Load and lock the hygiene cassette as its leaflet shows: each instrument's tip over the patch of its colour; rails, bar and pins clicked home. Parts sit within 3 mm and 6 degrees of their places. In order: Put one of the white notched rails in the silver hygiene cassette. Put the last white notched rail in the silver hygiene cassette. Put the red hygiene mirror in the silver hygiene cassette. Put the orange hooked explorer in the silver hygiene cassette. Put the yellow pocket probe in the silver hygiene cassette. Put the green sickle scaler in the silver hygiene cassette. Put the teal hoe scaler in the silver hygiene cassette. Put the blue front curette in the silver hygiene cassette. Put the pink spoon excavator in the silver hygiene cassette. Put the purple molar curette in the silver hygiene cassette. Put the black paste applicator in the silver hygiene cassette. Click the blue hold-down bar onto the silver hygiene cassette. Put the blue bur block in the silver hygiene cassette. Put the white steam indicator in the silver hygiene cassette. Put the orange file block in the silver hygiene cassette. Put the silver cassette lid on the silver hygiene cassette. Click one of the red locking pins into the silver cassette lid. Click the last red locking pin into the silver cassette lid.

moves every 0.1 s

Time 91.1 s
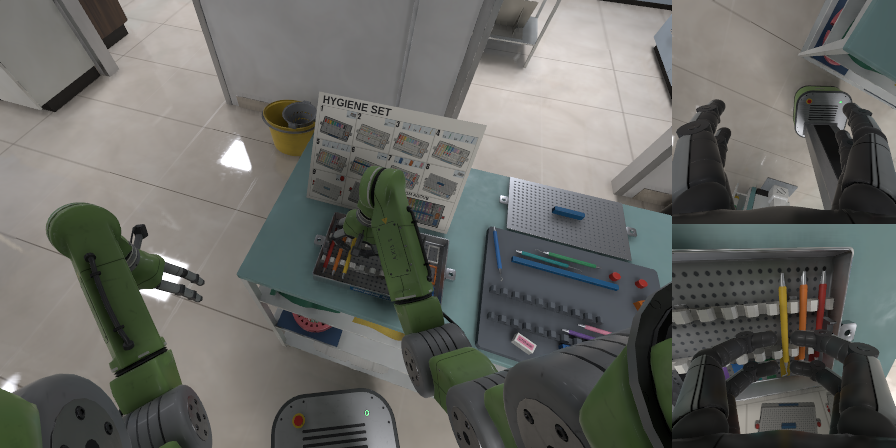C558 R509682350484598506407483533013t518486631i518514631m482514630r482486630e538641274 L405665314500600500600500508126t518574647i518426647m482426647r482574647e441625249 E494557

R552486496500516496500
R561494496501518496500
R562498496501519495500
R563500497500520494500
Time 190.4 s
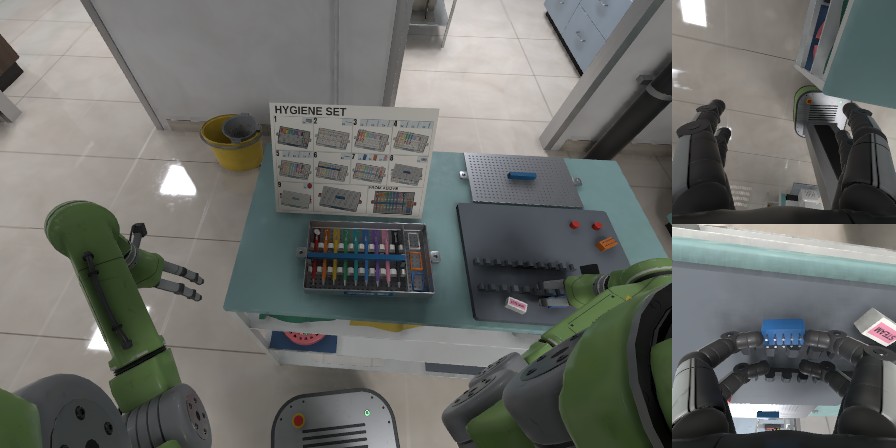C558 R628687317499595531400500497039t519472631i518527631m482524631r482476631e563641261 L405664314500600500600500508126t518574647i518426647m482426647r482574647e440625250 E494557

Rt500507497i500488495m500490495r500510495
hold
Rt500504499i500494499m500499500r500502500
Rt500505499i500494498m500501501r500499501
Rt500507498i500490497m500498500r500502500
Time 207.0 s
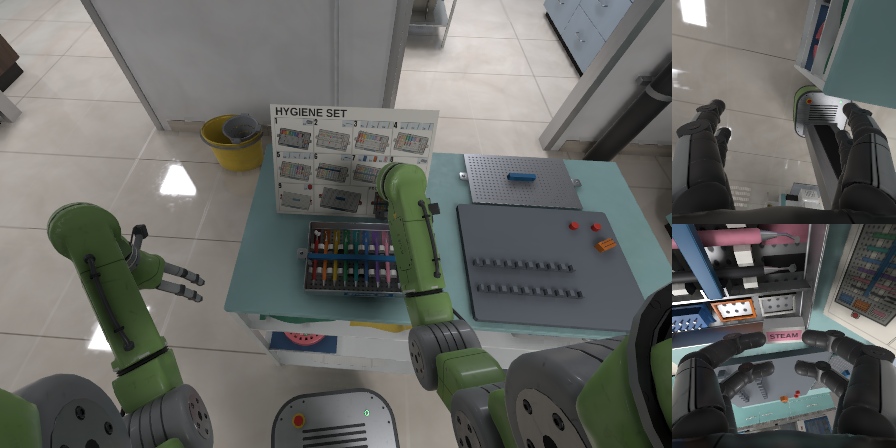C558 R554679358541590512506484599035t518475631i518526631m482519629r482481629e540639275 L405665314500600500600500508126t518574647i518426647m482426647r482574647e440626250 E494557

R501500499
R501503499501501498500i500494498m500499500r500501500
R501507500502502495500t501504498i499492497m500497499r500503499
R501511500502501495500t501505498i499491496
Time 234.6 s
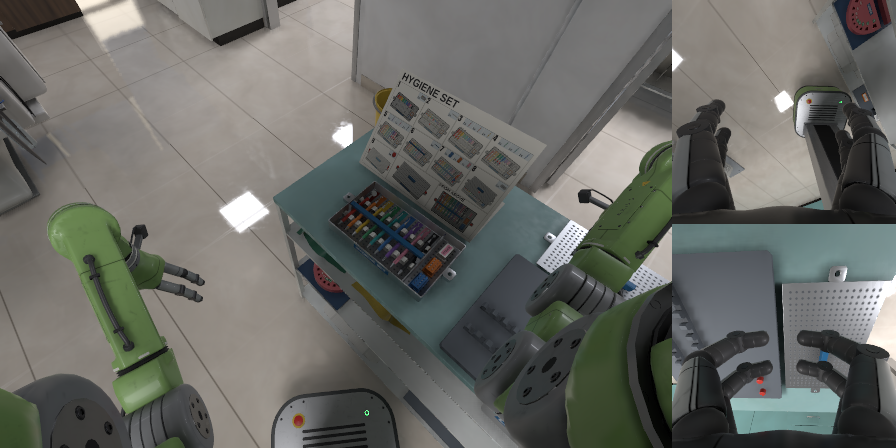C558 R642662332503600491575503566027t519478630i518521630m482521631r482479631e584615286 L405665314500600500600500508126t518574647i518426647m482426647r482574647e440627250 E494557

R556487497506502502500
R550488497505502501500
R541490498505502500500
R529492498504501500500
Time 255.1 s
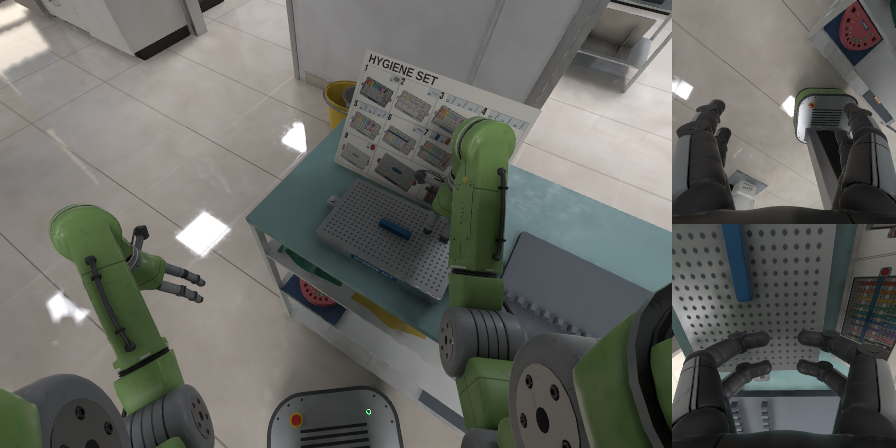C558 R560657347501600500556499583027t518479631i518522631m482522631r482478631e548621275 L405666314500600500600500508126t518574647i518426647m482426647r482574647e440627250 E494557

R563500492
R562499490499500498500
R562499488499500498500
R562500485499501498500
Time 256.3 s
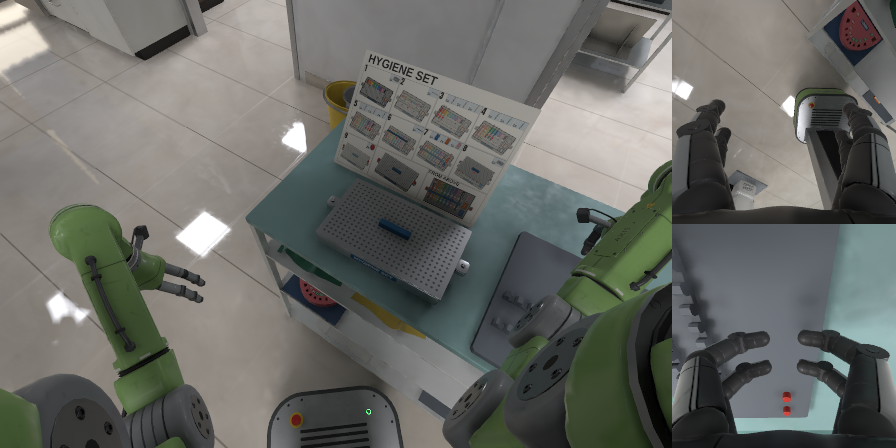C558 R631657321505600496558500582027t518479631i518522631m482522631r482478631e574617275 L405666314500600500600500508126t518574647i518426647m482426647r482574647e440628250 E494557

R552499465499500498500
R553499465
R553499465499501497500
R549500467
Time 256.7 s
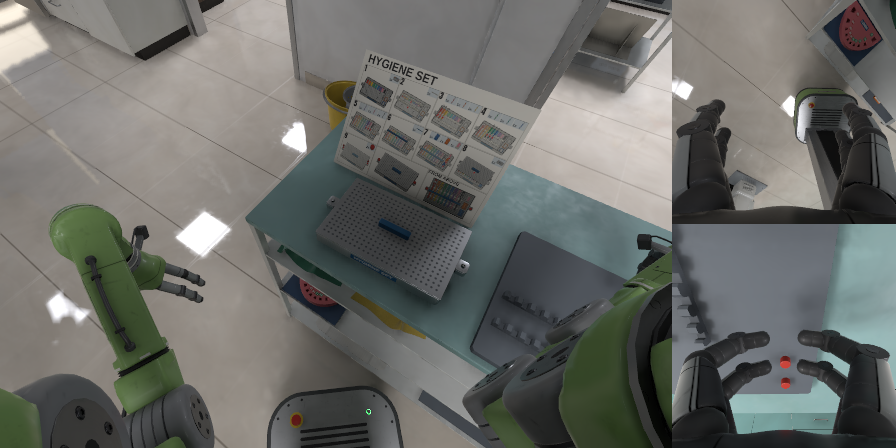C558 R656657304507600495558500581027t518479631i518522631m482522631r482478631e586615272 L405666314500600500600500508126t518574647i518426647m482426647r482574647e440628250 E494557

R544502470
R534506477
R523510485500500498500
R511511492
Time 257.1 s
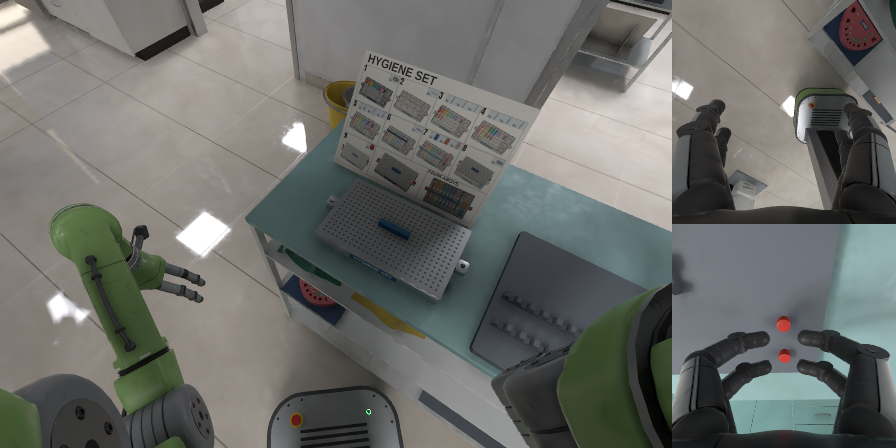C558 R670660294507600494558500581027t518479631i518522631m482522631r482478631e595613270 L405666314500600500600500508126t518574647i518426647m482426647r482574647e439628250 E494557

R503509497
R500506499
R499503500
hold
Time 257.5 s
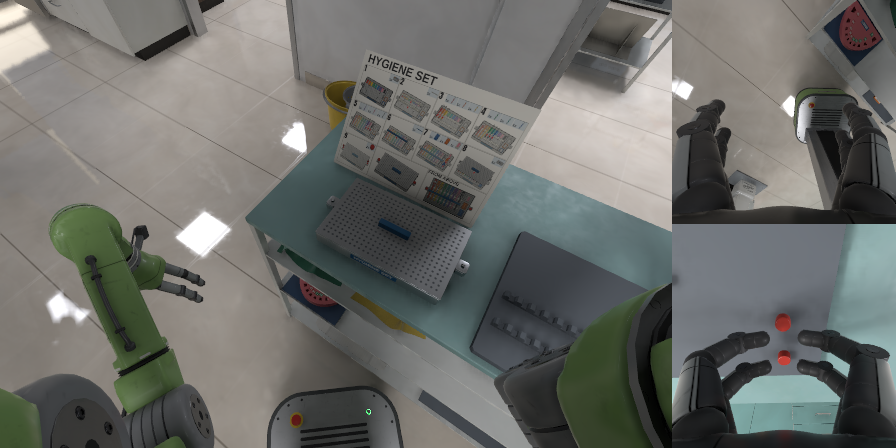C558 R672663293508599494558500581027t518479631i518522631m482522631r482478631e595614270 L405666314500600500600500508126t518574647i518426647m482426647r482574647e440628250 E494557

R500500499
hold
R499499499
hold
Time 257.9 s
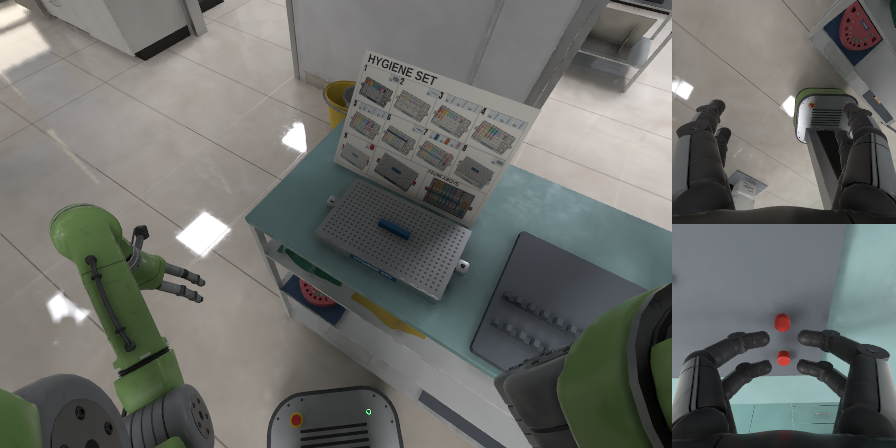C558 R672664294509599494558499581027t518479631i518522631m482522631r482478631e595614270 L405666314500600500600500508126t518574647i518426647m482426647r482574647e440628250 E494557

R499501499
R500506498
R500511498
R500515498499500500500
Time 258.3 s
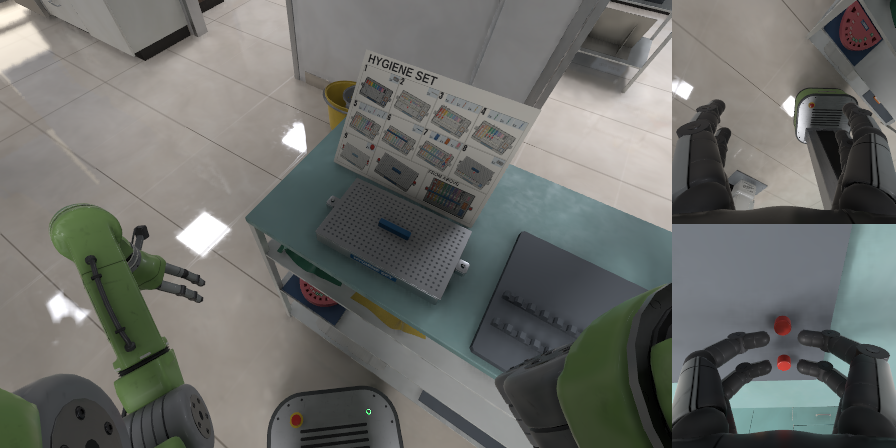C558 R672667293509599494558500581027t518479631i518522631m482522631r482478631e595615269 L405666314500600500600500508126t518574647i518426647m482426647r482574647e440628250 E494557

R499514499
R498511499
R499506499
R499503498
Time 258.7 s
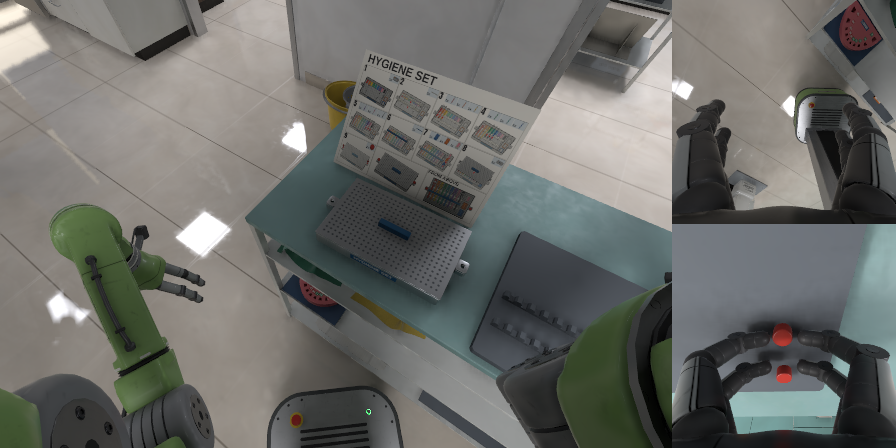C558 R672671293508599493558501581027t518479631i518522631m482522631r482478631e595617270 L405666314500600500600500508126t518574647i518426647m482426647r482574647e440628250 E494557

hold
hold
Rt500506500i500495500m500495500r500506500
hold
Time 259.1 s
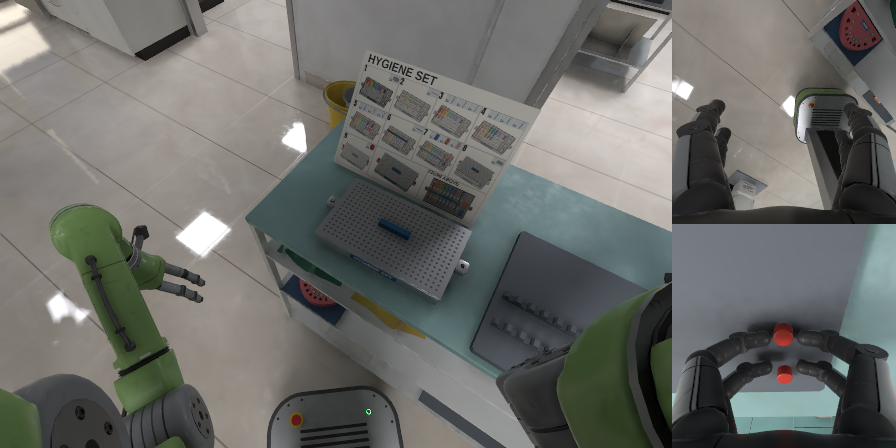C558 R672672293509599493558500581022t518482631i518520631m482520631r482480631e595617269 L405666314500600500600500508126t518574647i518426647m482426647r482574647e440628250 E494557

Ri500495500m500495500
Rt500503500i500495500m500495500r500506500
Rt500497500i500494500m500495500r500506500
Ri500500499m500495499
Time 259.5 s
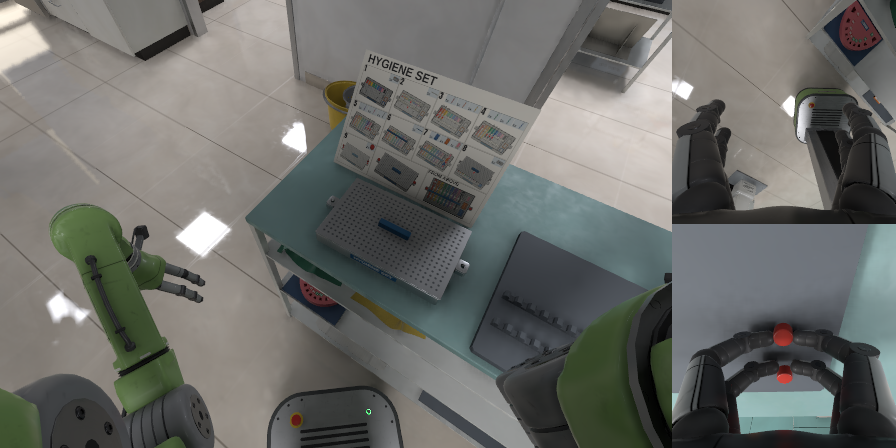C558 R672672293509599493558500581016t518484631i518516632m482514631r482486631e595617269 L405666314500600500600500508126t518574647i518426647m482426647r482574647e440628250 E494557

Rm500495499r500506499
R499499499m500495499r500506499
Rm500495500r500505500
Rm500496500r500505500
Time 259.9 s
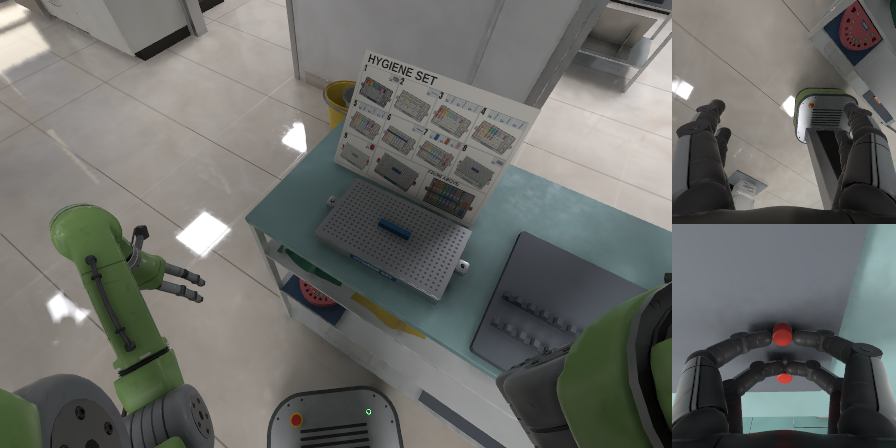C558 R672672293509599493558500581020t518481631i518517630m482508630r482493631e595617269 L405666314500600500600500508126t518574647i518426647m482426647r482574647e440628250 E494557

Rm500496500r500503500
Rt500506498i500495498m500496498r500505497
Rt500513495i500486493m500487492r500513491
Rt500507500i500496501m500497500r500502500
Rt500505498i500493497m500492496r500508496
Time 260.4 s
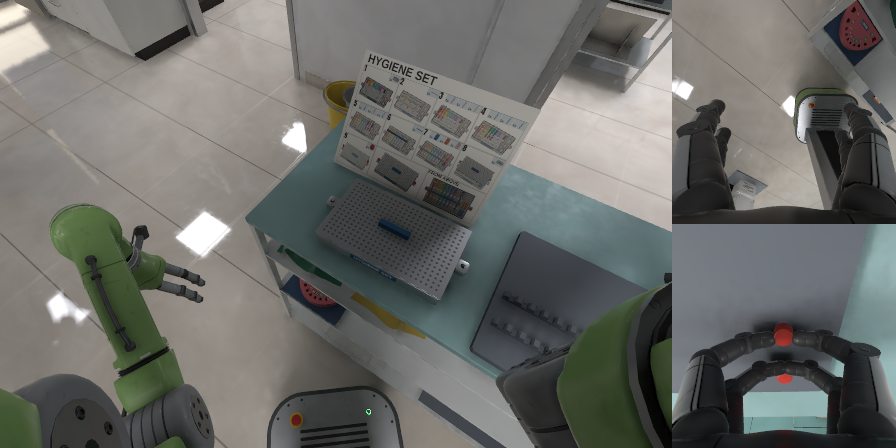C558 R672672293509599493558500581014t518485631i518516630m482507630r482495630e595617269 L405666314500600500600500508126t518574647i518426647m482426647r482574647e440628250 E494557

Rt500510493i500483490m500484489r500516488
Rt500515489i500476483m500477482r500523481
hold
Rt501516490i500475484r500523483
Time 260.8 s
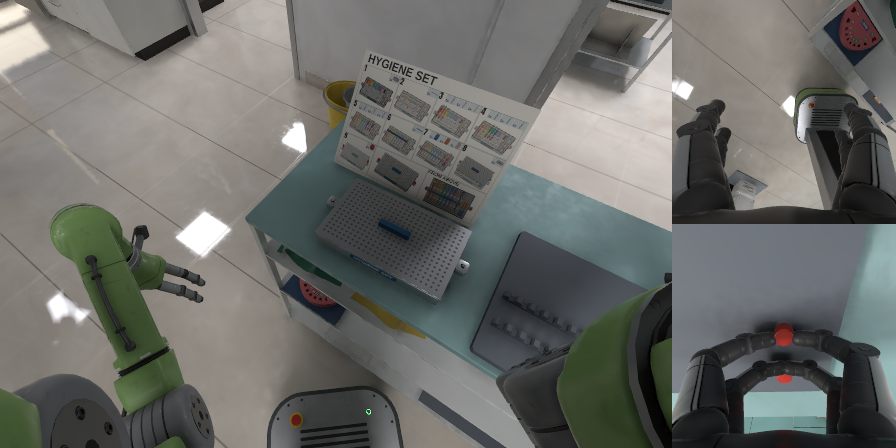C558 R672672293508599493558500581014t517486630i518515630m482505630r482496630e595617269 L405666314500600500600500508126t518574647i518426647m482426647r482574647e440628250 E494557

hold
hold
hold
Rt499515490i500477485m500479485r500521484
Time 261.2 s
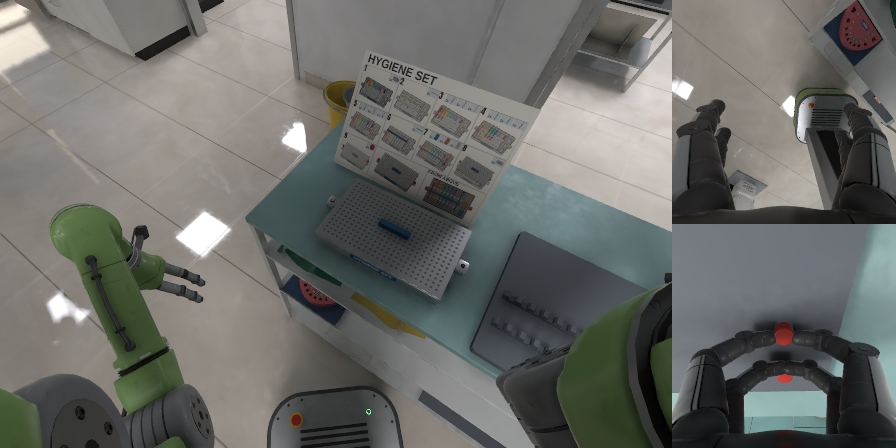C558 R672672293509599493558500581014t519486631i518515631m482506630r482496630e595617269 L405666314500600500600500508126t518574647i518426647m482426647r482574647e440628250 E494557

R497499500t499511493i500482490m500484490r500516489
Rt500508496i500487493m500488494r500512493
hold
Rt501509495i500485492m500486492r500514491
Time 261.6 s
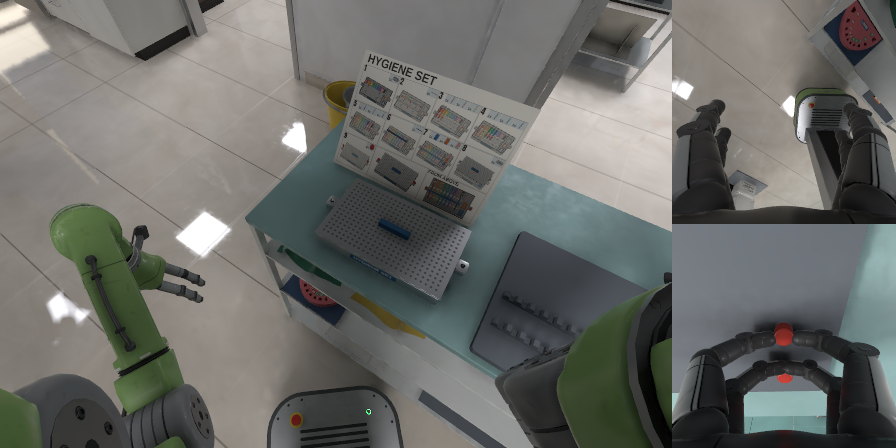C558 R671671293509599493558500581014t518486631i518515631m482506630r482495631e594617270 L405666314500600500600500508126t518574647i518426647m482426647r482574647e439628250 E494557

Rt500511493i500483489m500484489r500517488
R498499500t500514492i500479487m500481486r500520485
R498492500t500515490i500477485m500479484r500522483
R497483500t500516489i500475483m500477482r500523481
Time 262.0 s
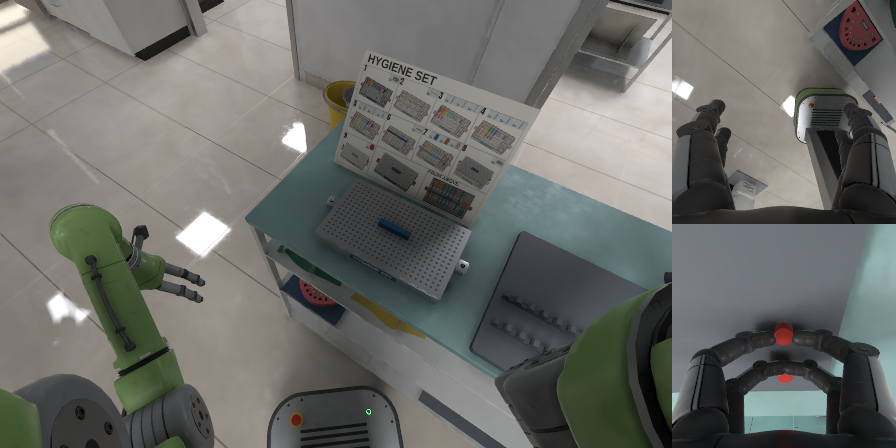C558 R671671293509599493558500581014t519486631i518515631m482506630r482496631e594617270 L405666314500600500600500508126t518574647i518426647m482426647r482574647e439628250 E494557

R494471503500495500500
R488464507500488500500
R478470512500477500500
R469482517500467501500
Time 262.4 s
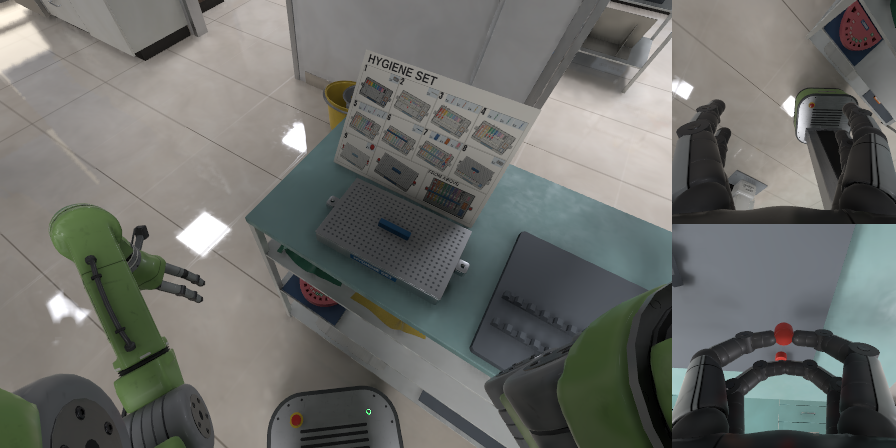C558 R668660295510599495549500587014t519486631i518515631m482506630r482496630e591615270 L405666314500600500600500508126t518574647i518426647m482426647r482574647e439628250 E494557

R465493520500461501500
R464497522500459501500
R464499522500459501500
R464499522500460500500
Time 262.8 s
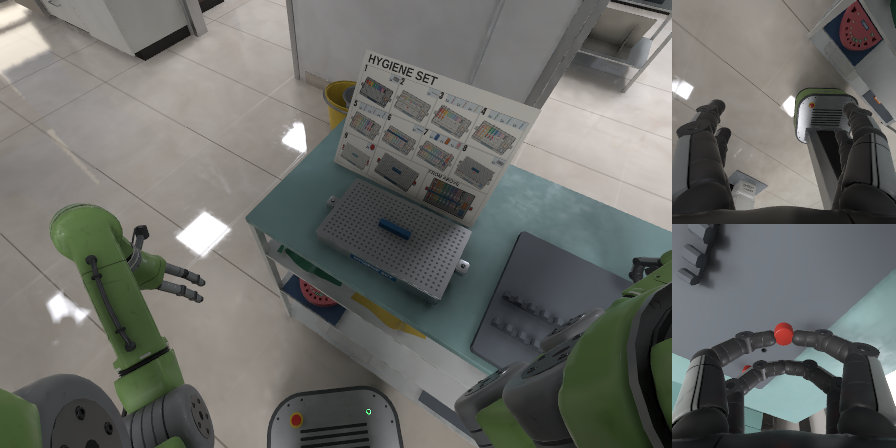C558 R652657306511599501487500599014t519486631i518515631m482506630r482496630e581616270 L405666314500600500600500508126t518574647i518426647m482426647r482574647e440628250 E494557

R464500521500460500500
R463499521500459501500e479496498 Le500501500
R464499521500459501500
R464499522500460501500
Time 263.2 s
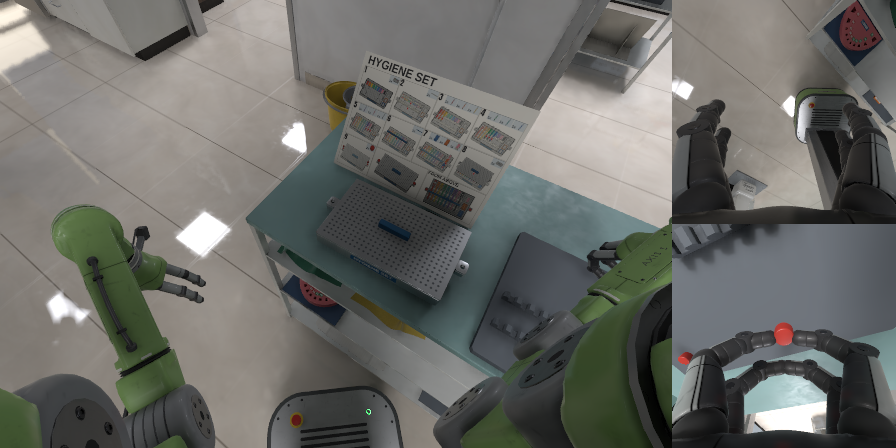C558 R637658316508599507434500575014t519486631i518515631m482506630r482496630e572617269 L405667314500600500600500508126t518574647i518426647m482426647r482574647e440629250 E494557

R464500522500460501500
R464499522500460500500
R464500521500460500500
R464499521500460501500
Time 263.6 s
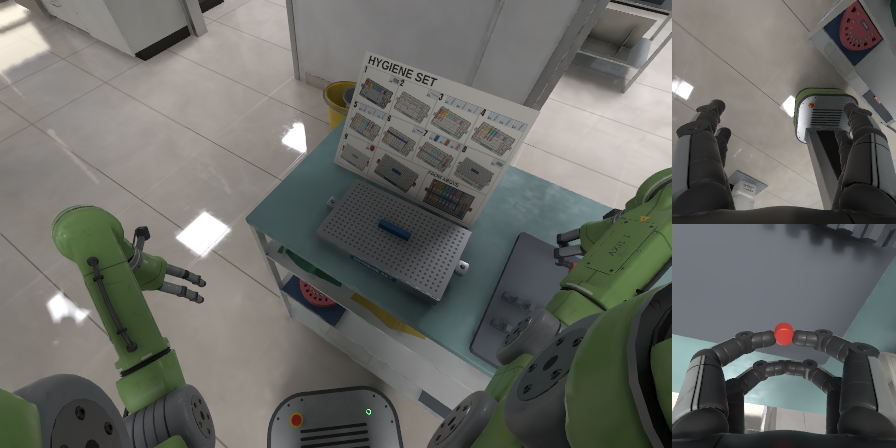C558 R623658326504599510403501526014t519486631i518515631m482506630r482496630e565616270 L405667314500600500600500508126t518574647i518426647m482426647r482574647e440629250 E494557

R465499521500460501500
R465499522500459501500
R464500521500459501500
R464500521500460501500
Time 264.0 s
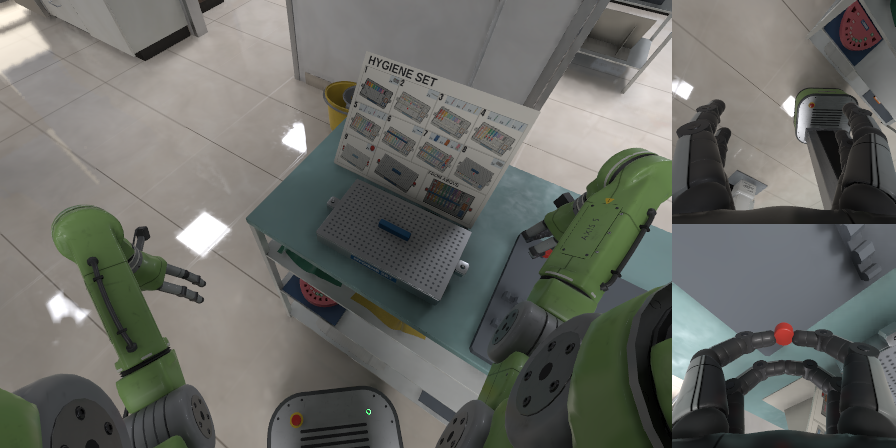C558 R608658336497600509405500467014t519486631i518515631m482506630r482496630e562614272 L405667314500600500600500508126t518574647i518426647m482426647r482574647e440629250 E494557

R463499520501460500500
R463499519501460500500
R462499517500460500500e493498509
R462499516500460501500e493500511
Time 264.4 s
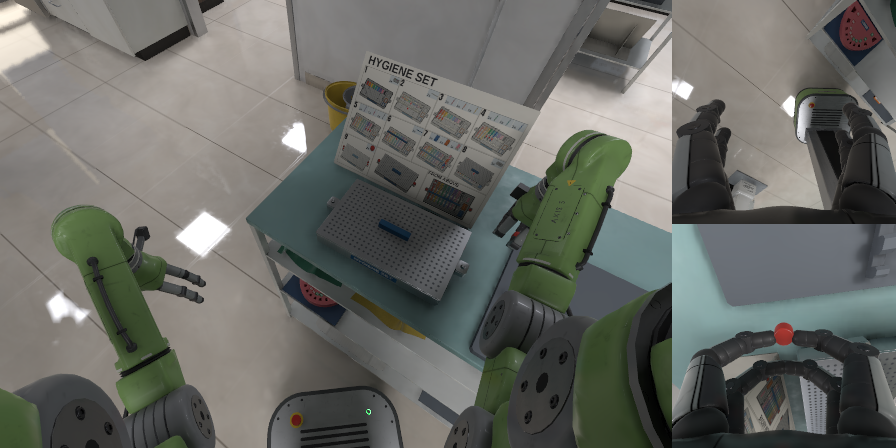C558 R592658344492600506439500421014t519486631i518515631m482506630r482496630e559611276 L405667314500600500600500508126t518574647i518426647m482426647r482574647e440629250 E494557

R462499515500460501500
R462499514500460501500
R460499513500460501500
R459499512501459501500e489498510
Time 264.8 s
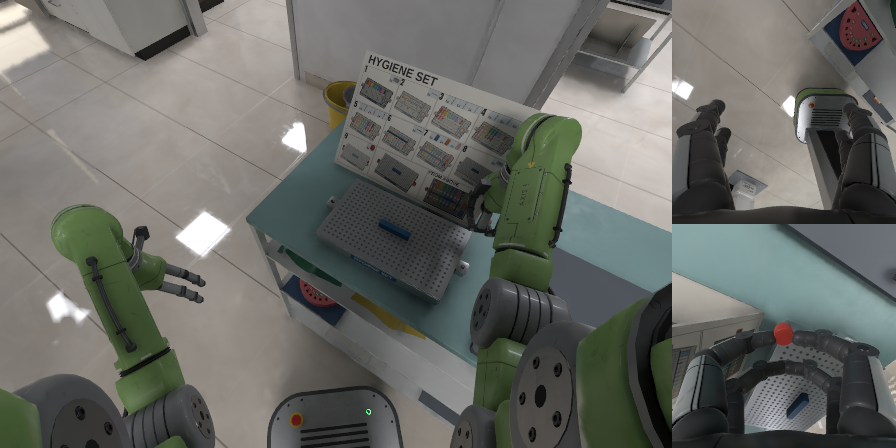C558 R578658350490599501486499401014t519486631i518515631m482506630r482496630e555609280 L405666314500600500600500508126t518574647i518426647m482426647r482574647e440628250 E494557

R459499511501460500500
R459500509500460500500
R459499509500460501500
R459499509500460501500
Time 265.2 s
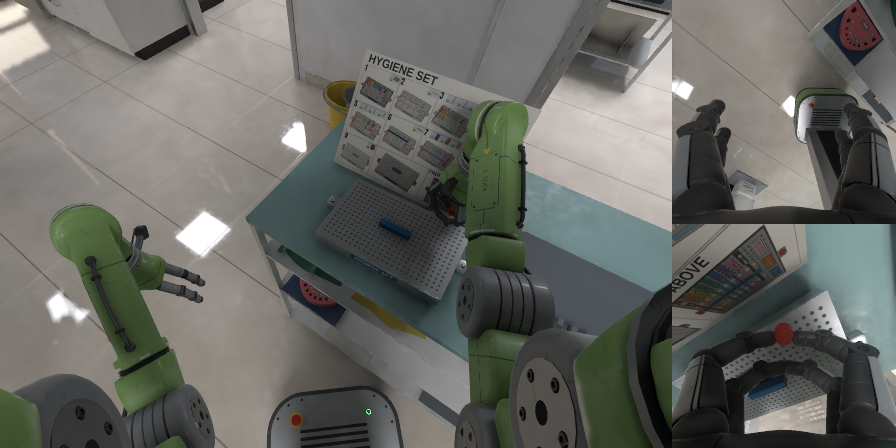C558 R561657355491599495544499410014t519486631i518515631m482506630r482496630e550606284 L405666314500600500600500508126t518574647i518426647m482426647r482574647e440628250 E494557

R459499510500460501500
R459499510500460501500
R459499509501460501500
R459499509501460501500e483495512
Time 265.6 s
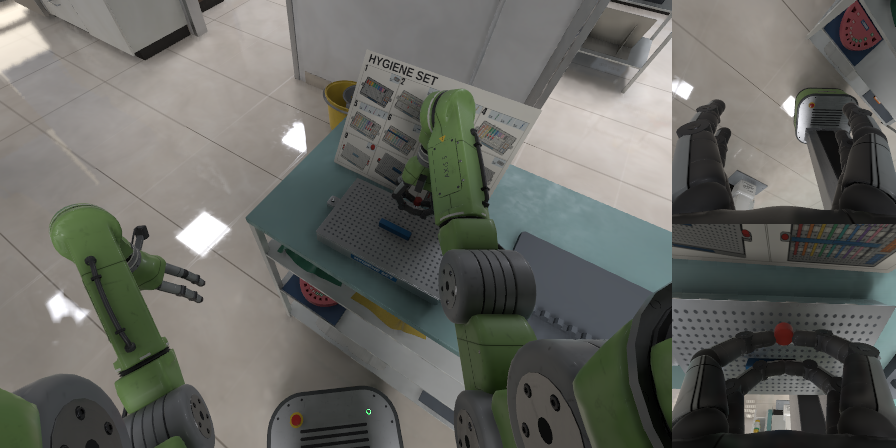C558 R542657360496599490590499457014t519486631i518515631m482506630r482496630e544602290 L405666314500600500600500508126t518574647i518426647m482426647r482574647e440628250 E494557

R459499509500461500500t500516490i501475483e482496514
R459499509500460500500i501475483
R459499509501460501500i501475483e480496513
R459500509501460501500i501475482e480497513
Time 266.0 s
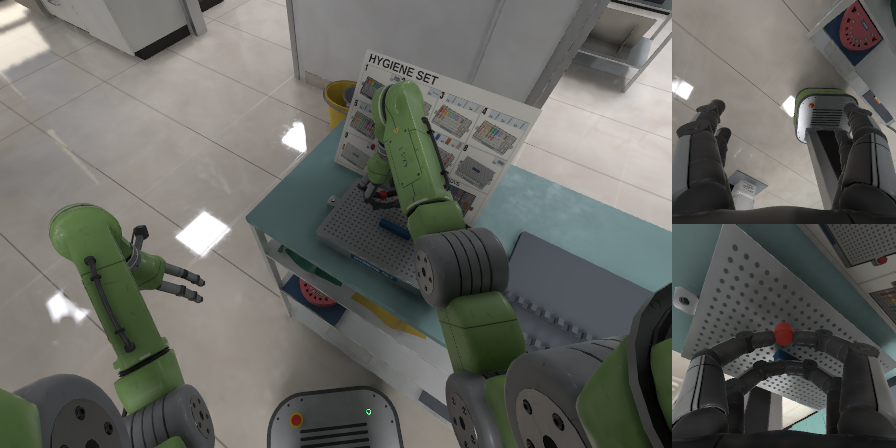C558 R524657365502599489599499514014t519486631i518515631m482506630r482496630e536599296 L405666314500600500600500508126t518574647i518426647m482426647r482574647e440628250 E494557

R459499509500460501500i501475482e479498513 Le499499501
R460499508500461501500i501475482
R463500507500464501500i501475483
R467501507501468501500i501475483
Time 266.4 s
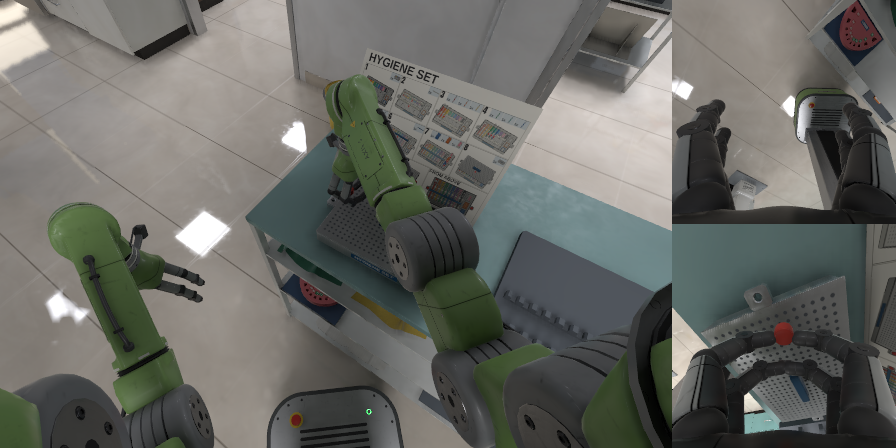C558 R508657369507599491576500565014t519486631i518515631m482506630r482496630e527596301 L405665314500600500600500508126t518574647i518426647m482426647r482574647e440627250 E494557

R475503505501475501500i501475482
R483505503501482501500i502475482
R492506501501491501500i502475482
R498506500i502475482
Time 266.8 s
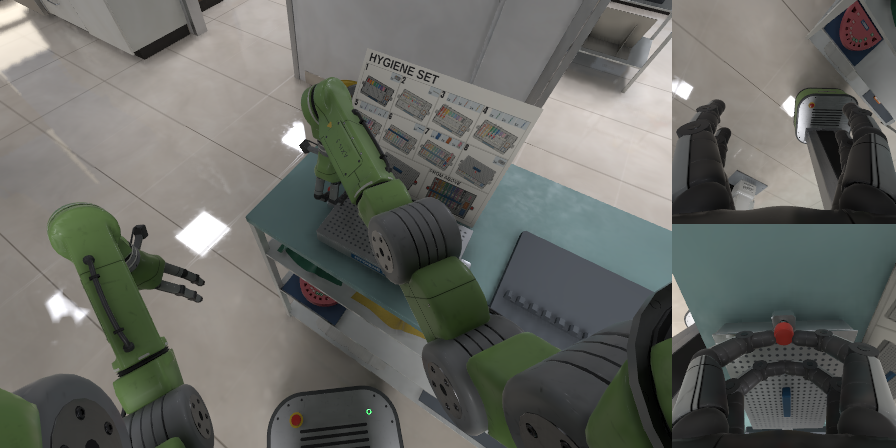C558 R500658371509599494556500583014t519486631i518515631m482506630r482496630e522596303 L405665314500600500600500508126t518574647i518426647m482426647r482574647e441627250 E494557

R501505499i502475482
R501503499500500500500i502475482
Ri502475482
Ri502475482
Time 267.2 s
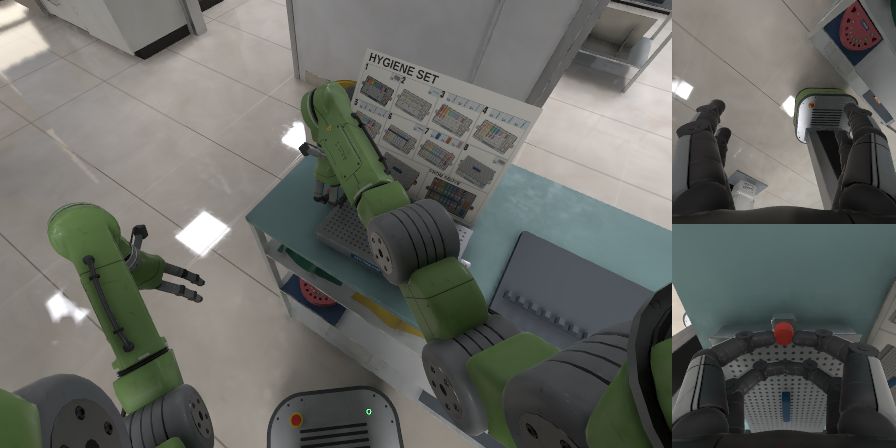C558 R499660372509599494555500583014t519486631i518515631m482506630r482496630e522596303 L405665314500600500600500508126t518574647i518426647m482426647r482574647e440627250 E494557

Ri502475482
Ri502475482
Ri502475482
Ri502475482
R502499499i502475482
R503499498i502475482
Ri502475482
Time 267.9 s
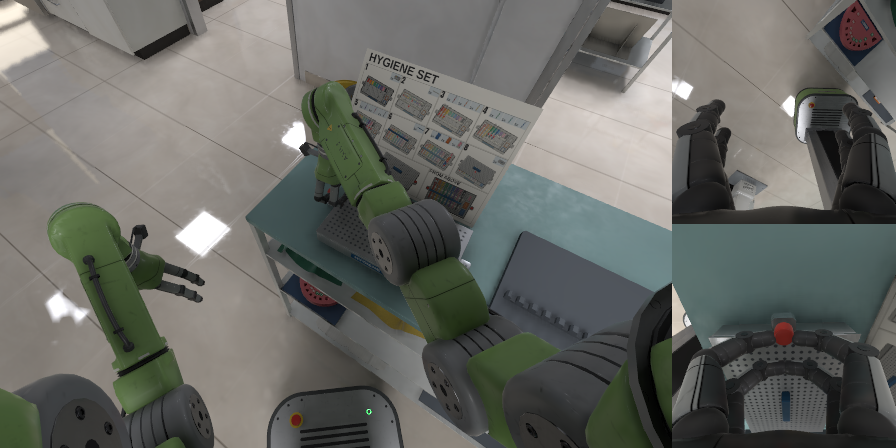C558 R500660372509599494555500583014t519486631i518515631m482506630r482496630e522597303 L405665314500600500600500508126t518574647i518426647m482426647r482574647e440627250 E494557

Ri502475482
Ri502475482
Ri502475482
R502500499501500502500i502475482
R503501498502500505500i502475482
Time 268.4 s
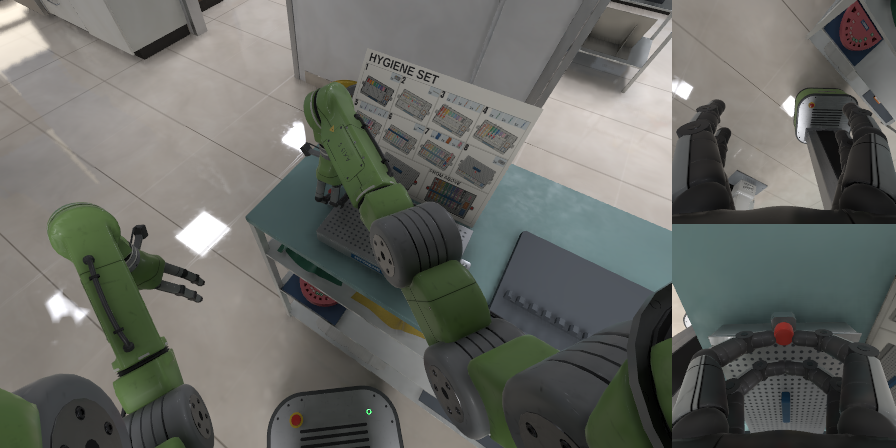C558 R500661371507600495555500583014t519486631i518515631m482506630r482496630e523597302 L405665314500600500600500508126t518574647i518426647m482426647r482574647e441627250 E494557

R504504497503500506500i502475482
R503508497i502475482e506513494
R502510498i502475482
R501509499500500501500i502475482
